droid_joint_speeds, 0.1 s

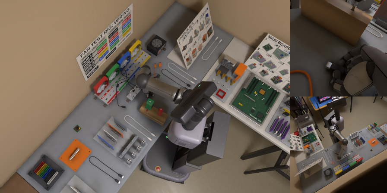R joints 91 5 -39 86 -112 80 28, 300 -288 801, -47 2 -88, 12 99 -5, 2, tips 14 32 89, 15 56 93, 6 38 53, -8 36 46. Torso joints 826. Base. Camera 221 376 2443, 7 -36 -93, -95 -30 5

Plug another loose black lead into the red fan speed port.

[0.02, 0.00, 0.00, 0.02, -0.01, 0.00, -0.06, 1.00, 0.000, 0.000, 0.000, 0.000, 0.000, 0.000, 0.000, 0.000, 0.000, 0.000, 0.000, 0.000, 0.000, 0.000, 0.000, 0.00]
